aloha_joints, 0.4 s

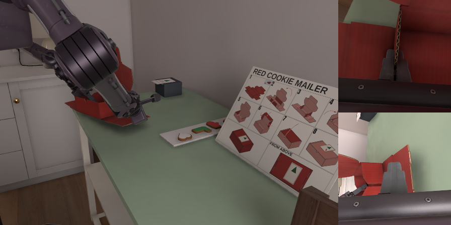R joints -19 60 -32 108 8 1 104, 441 -208 93, 76 48 -44, -10 -58 -81, 0. L joints 46 51 -90 94 -15 -32 97, 516 176 23, 54 -18 -82, -15 -98 11, 2. Torso joints 790. Base. Camera -273 -909 475, 73 57 -37, 62 -79 0
[0.808, 0.888, -1.572, 1.646, -0.262, -0.558, 1.689, 0.02, -0.334, 1.038, -0.563, 1.893, 0.136, 0.015, 1.810, 0.00, 0.790, 0.000, 0.000, 0.000]

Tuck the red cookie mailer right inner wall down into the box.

[0.777, 0.928, -1.539, 1.612, -0.239, -0.371, 1.724, 0.00, -0.293, 0.919, -0.605, 1.839, 0.153, 0.013, 1.741, 0.00, 0.790, 0.000, 0.000, 0.000]
